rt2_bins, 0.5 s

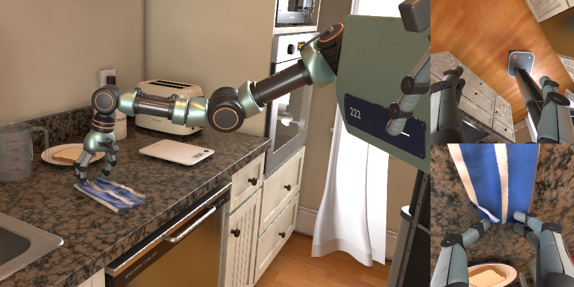R 648 -491 931, 19 -5 -98, 84 52 14, 39, tips 0 -29 145, 12 27 147, -12 27 147. L 314 326 1293, 0 0 -100, 0 -100 0, 126, tips 0 75 145, 12 -74 147, -12 -74 147. Camera 639 616 1404, -28 -91 -32, -96 28 5

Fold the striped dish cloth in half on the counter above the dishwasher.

0 120 136 140 131 160 141 152 128 126 128 128 133 128 128 133 128 128 127 128 128 128 128 0 128 128 128 128 128 128 128 128 128
